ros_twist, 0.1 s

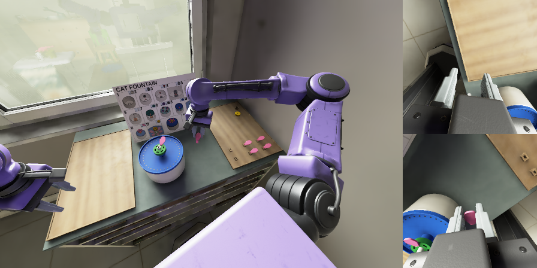R 437 -233 163, 0 4 -100, -72 -69 -3, 23. L 420 240 197, 0 0 -100, 83 -55 0, 44. Base. Head -32 50. Camera 115 -42 613, 54 -34 -77, -54 -84 0

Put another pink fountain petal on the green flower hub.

right_twist: {linear: {x: 0.114, y: 0.256, z: 0.091}, angular: {x: -0.07, y: -0.03, z: 0.99}}
right_gripper: {position: 0.000}
left_twist: {linear: {x: 0.000, y: 0.000, z: 0.000}, angular: {x: 0.00, y: 0.00, z: 0.00}}
left_gripper: {position: 0.044}
cmd_vel: {linear: {x: 0.000, y: 0.000}, angular: {z: 0.00}}
head: {pan: 0.00, tilt: 0.00}
